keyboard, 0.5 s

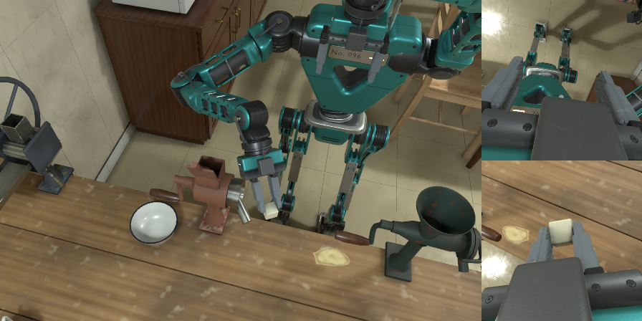R 73 754 446, 21 71 -67, -95 -2 -32, 29. L 219 499 613, 0 100 0, -97 0 25, 94. Camera 1004, 1 80 60, 100 -1 0

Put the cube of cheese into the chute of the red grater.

R> a41 r49 w47 q20 l1 x4
